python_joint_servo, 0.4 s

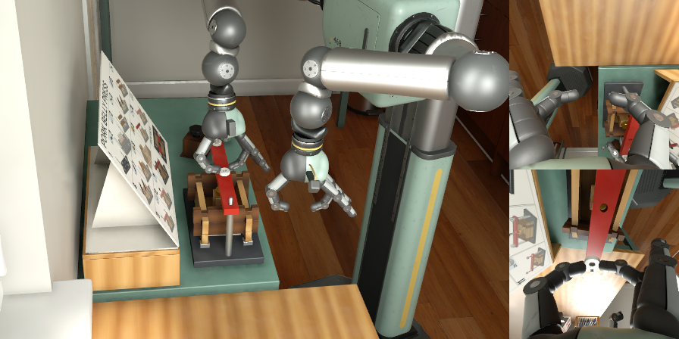R joints 106 4 -105 92 -64 16 4, 488 105 207, -1 20 -98, -100 4 2, 17, tips 0 -21 129, 23 87 141, 0 14 131, -23 87 141. L joints 129 60 -127 129 -77 13 -47, 413 307 222, 0 0 -100, 93 -36 0, 41, tips 0 30 129, 23 -102 129, 0 -29 131, -23 -100 131. Torso joints 764. Base. Camera 1033 1304 1078, -38 -74 -55, -91 42 6
right.servo_j([1.854, 0.067, -1.829, 1.609, -1.112, 0.277, 0.067])
right.gripper.move(0.017)
right.move_thumb(0.000, -0.021, 0.129)
right.move_index(0.023, 0.087, 0.141)
right.move_middle(0.000, 0.014, 0.131)
right.move_ring(-0.023, 0.087, 0.141)
left.servo_j([2.251, 1.046, -2.213, 2.248, -1.344, 0.228, -0.815])
left.gripper.move(0.041)
left.move_thumb(0.000, 0.030, 0.129)
left.move_index(0.023, -0.102, 0.129)
left.move_middle(0.000, -0.029, 0.131)
left.move_ring(-0.023, -0.100, 0.131)
torso.move(0.764)
base.move(0.000, 0.000, 0.000)

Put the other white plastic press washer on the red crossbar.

right.servo_j([1.843, -0.102, -1.861, 1.403, -1.078, 0.337, -0.021])
right.gripper.move(0.002)
right.move_thumb(0.000, -0.015, 0.126)
right.move_middle(0.000, 0.006, 0.126)
left.servo_j([2.248, 1.043, -2.213, 2.248, -1.341, 0.226, -0.812])
left.gripper.move(0.042)
left.move_thumb(0.000, 0.031, 0.129)
left.move_ring(-0.023, -0.103, 0.129)
torso.move(0.765)
